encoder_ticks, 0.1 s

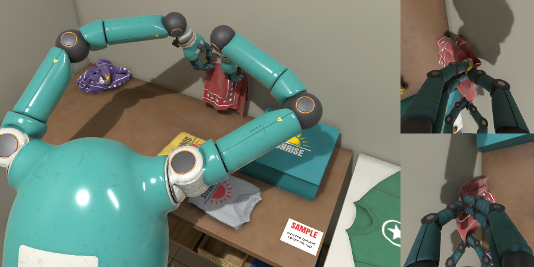R joints 138 92 -74 115 84 -95 -106, 552 -316 219, 54 -19 -82, -76 32 -57, 0, tips 0 -13 145, 12 2 145, -12 0 146. L joints 155 23 -94 62 -73 61 48, 599 -209 218, 45 -38 -81, 76 -32 57, 0, tips 0 9 145, 12 -5 146, -12 -3 148. Torso joints 307. Base. Camera -488 -357 897, 73 12 -68, 16 -99 0
3614,3099,1209,3360,3005,971,841,0,0,-13,145,12,2,145,-12,0,146,3811,2311,983,2754,1213,2738,2594,0,0,9,145,12,-5,146,-12,-3,148,307,0,0,2048

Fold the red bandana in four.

3601,3115,1208,3362,2988,995,810,0,0,-2,140,12,-6,142,-12,-9,141,3815,2292,971,2743,1197,2726,2621,0,0,-4,139,12,1,143,-12,10,141,307,0,0,2048
